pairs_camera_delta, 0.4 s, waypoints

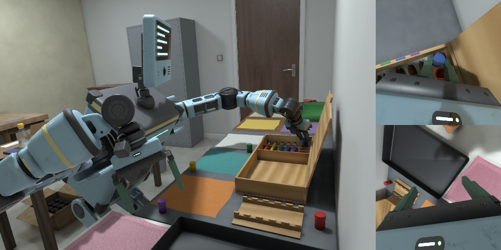R -73 161 584, 38 92 9, -90 39 -17, 110. L 572 65 1264, 54 69 49, 53 17 -83, 27. Base. Camera 495, -9 -96 -25

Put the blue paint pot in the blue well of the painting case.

L: position x=-1 y=+4 z=+1 grip=-5 | base forward=+0 left=+0 turn_left=+0.0
